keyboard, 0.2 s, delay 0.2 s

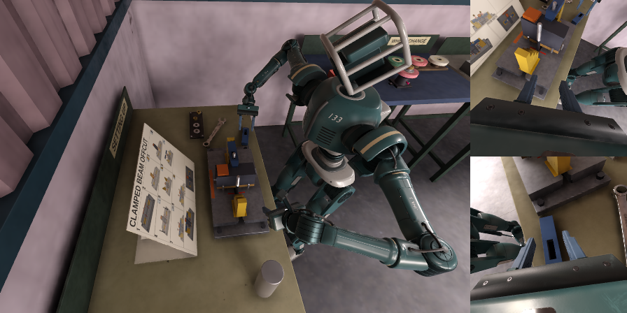R 102 844 946, -6 69 -72, -100 0 9, 54. L 164 711 401, -27 69 67, 93 0 37, 44. Base. Camera 896, 4 75 66, 100 -5 0

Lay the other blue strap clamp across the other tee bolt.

R> f11 s4
